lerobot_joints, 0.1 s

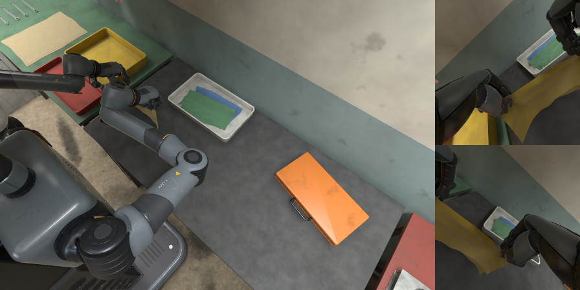R joints 71 9 -77 99 26 -98 97, 487 185 167, 11 -1 -99, 99 1 11, 0, tips 17 33 123, 23 46 123, 6 42 122, -14 43 57. L joints -45 94 22 134 43 -40 58, 473 366 166, 9 0 -100, -100 0 -9, 0, tips 19 -47 119, 25 -60 125, 6 -54 123, -14 -43 56. Torso joints 661. Base. Camera 194 -430 977, 36 32 -88, 67 -74 0
{"right_j1.pos": 70.5, "right_j2.pos": 9.2, "right_j3.pos": -77.0, "right_j4.pos": 99.0, "right_j5.pos": 26.3, "right_j6.pos": -98.4, "right_j7.pos": 97.2, "right_grip.pos": 0, "right_thumb_x.pos": 16.8, "right_thumb_y.pos": 32.9, "right_thumb_z.pos": 122.8, "right_index_x.pos": 23.4, "right_index_y.pos": 45.8, "right_index_z.pos": 123.3, "right_middle_x.pos": 5.6, "right_middle_y.pos": 41.7, "right_middle_z.pos": 121.7, "right_ring_x.pos": -13.6, "right_ring_y.pos": 42.8, "right_ring_z.pos": 56.5, "left_j1.pos": -44.6, "left_j2.pos": 93.5, "left_j3.pos": 21.7, "left_j4.pos": 134.5, "left_j5.pos": 43.1, "left_j6.pos": -39.8, "left_j7.pos": 58.1, "left_grip.pos": 0, "left_thumb_x.pos": 19.2, "left_thumb_y.pos": -46.9, "left_thumb_z.pos": 119.5, "left_index_x.pos": 24.7, "left_index_y.pos": -60.5, "left_index_z.pos": 124.9, "left_middle_x.pos": 5.6, "left_middle_y.pos": -53.9, "left_middle_z.pos": 122.7, "left_ring_x.pos": -13.6, "left_ring_y.pos": -42.7, "left_ring_z.pos": 56.2, "t1.pos": 660.6, "forward.pos": 0.0, "left.pos": 0.0, "turn_left.pos": 0.0}

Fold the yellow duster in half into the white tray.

{"right_j1.pos": 70.5, "right_j2.pos": 9.2, "right_j3.pos": -77.0, "right_j4.pos": 99.0, "right_j5.pos": 26.3, "right_j6.pos": -98.4, "right_j7.pos": 97.2, "right_grip.pos": 0, "right_thumb_x.pos": 20.3, "right_thumb_y.pos": 62.8, "right_thumb_z.pos": 110.0, "right_index_x.pos": 22.3, "right_index_y.pos": 30.9, "right_index_z.pos": 116.0, "right_middle_x.pos": 5.6, "right_middle_y.pos": 32.9, "right_middle_z.pos": 115.5, "right_ring_x.pos": -13.3, "right_ring_y.pos": 42.2, "right_ring_z.pos": 57.1, "left_j1.pos": -38.0, "left_j2.pos": 88.6, "left_j3.pos": 16.9, "left_j4.pos": 135.1, "left_j5.pos": 43.3, "left_j6.pos": -43.3, "left_j7.pos": 54.1, "left_grip.pos": 0, "left_thumb_x.pos": 21.2, "left_thumb_y.pos": -66.0, "left_thumb_z.pos": 109.4, "left_index_x.pos": 23.7, "left_index_y.pos": -42.5, "left_index_z.pos": 117.7, "left_middle_x.pos": 5.6, "left_middle_y.pos": -43.1, "left_middle_z.pos": 116.8, "left_ring_x.pos": -13.4, "left_ring_y.pos": -42.4, "left_ring_z.pos": 56.1, "t1.pos": 660.4, "forward.pos": 0.0, "left.pos": 0.0, "turn_left.pos": 0.0}
